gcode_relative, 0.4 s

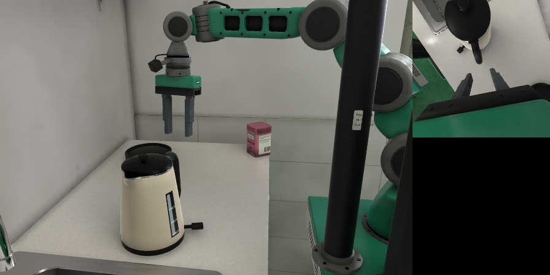R 220 524 234, -9 2 -100, 27 96 0, 50. Camera -643 293 528, 93 17 -34, 17 -99 -2

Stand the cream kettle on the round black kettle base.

G91 G1 X-6.0 Y1.9 Z-21.6 A1.6 B4.9 C0.0 S49.9
